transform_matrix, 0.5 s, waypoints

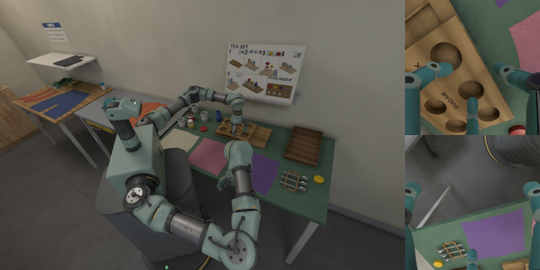R 410 -191 197, 0 0 -100, 0 100 0, 142, tips 0 -82 147, 71 41 147, -71 41 147. L 578 306 72, 0 0 -100, -66 -75 0, 63, tips 0 40 147, 34 -20 147, -34 -20 147. Base. Camera 271 -587 892, 6 75 -66, 97 -19 -13
right matrix: -1.000 0.000 -0.002 0.410 0.000 1.000 0.000 -0.191 0.002 0.000 -1.000 0.197; gripper: 0.142; thumb: 0.000 -0.082 0.147; index: 0.071 0.041 0.147; middle: -0.071 0.041 0.147
left matrix: 0.748 -0.664 0.002 0.578 -0.664 -0.748 0.000 0.306 0.001 -0.001 -1.000 0.072; gripper: 0.063; thumb: 0.000 0.040 0.147; index: 0.034 -0.020 0.147; middle: -0.034 -0.020 0.147
base: 0.000 0.000 0.000

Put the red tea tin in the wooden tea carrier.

right matrix: -1.000 0.000 -0.001 0.410 0.000 1.000 0.000 -0.191 0.001 0.000 -1.000 0.197
left matrix: 0.747 -0.664 0.001 0.578 -0.664 -0.747 0.000 0.306 0.001 -0.001 -1.000 0.028; gripper: 0.060; thumb: 0.000 0.038 0.147; index: 0.033 -0.018 0.147; middle: -0.033 -0.019 0.147
